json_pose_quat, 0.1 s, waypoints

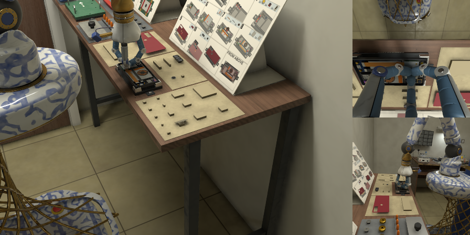R 391 63 829, 0 -1 -100, 50 86 -1, 0, tips 0 -8 134, 7 4 134, -7 4 134. Base. Camera 36 -980 1436, 36 72 -60, 89 -45 -2
{"arm": {"position": [0.391, 0.063, 0.829], "rotation": [0.001, 0.260, 0.966, -0.005], "gripper": 0.000, "thumb": [0.000, -0.008, 0.134], "index": [0.007, 0.004, 0.134], "middle": [-0.007, 0.004, 0.134]}, "base": [0.000, 0.000, 0.000]}

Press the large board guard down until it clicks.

{"arm": {"position": [0.391, 0.064, 0.822], "rotation": [0.001, 0.260, 0.966, 0.001], "thumb": [0.000, -0.005, 0.131], "index": [0.001, 0.001, 0.130], "middle": [-0.002, 0.001, 0.130]}, "base": [0.001, -0.001, -0.001]}
